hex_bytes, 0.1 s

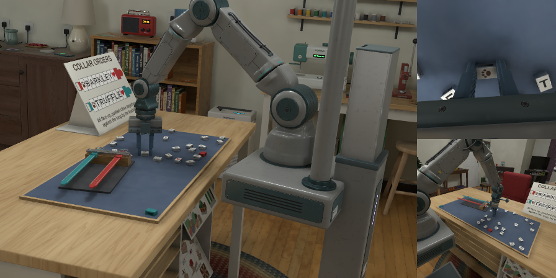R -182 578 1766, 1 100 0, 99 -1 11, 27. Camera 601, 2 28 96, 100 -6 0

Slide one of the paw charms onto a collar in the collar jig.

7DE7F17257EB8027E3D81
